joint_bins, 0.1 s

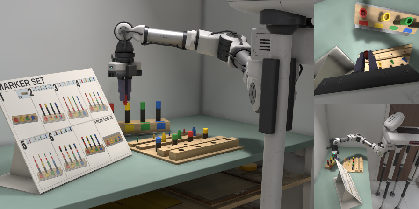R joints 36 106 -85 82 -74 97 -132, 800 67 153, -2 1 -100, -1 -100 -1, 12. Torso joints 565. Base. Camera -597 1136 429, 74 -65 -17, -66 -76 1

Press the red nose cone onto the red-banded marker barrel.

116 128 125 102 125 132 114 0 128 128 128 128
